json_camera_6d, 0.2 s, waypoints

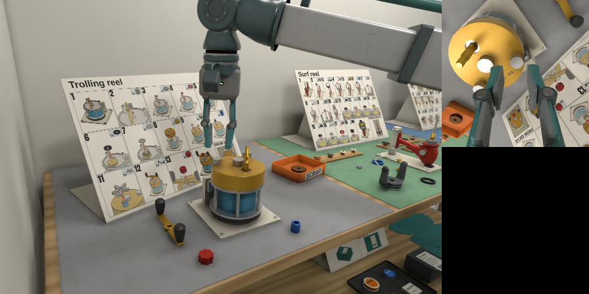R -4 -15 576, -3 95 32, -99 -7 10, 27. Base. Camera 336, 3 -95 -32
{"arm": {"position": [-0.004, -0.015, 0.576], "rotation": [-0.113, 0.313, -0.943, -0.993, -0.066, 0.097], "gripper": 0.027}, "base": [0.000, 0.000, 0.000]}

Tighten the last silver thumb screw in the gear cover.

{"arm": {"position": [0.004, -0.017, 0.581], "rotation": [0.444, 0.299, -0.845, -0.896, 0.115, -0.430], "gripper": 0.027}, "base": [0.000, 0.000, 0.000]}
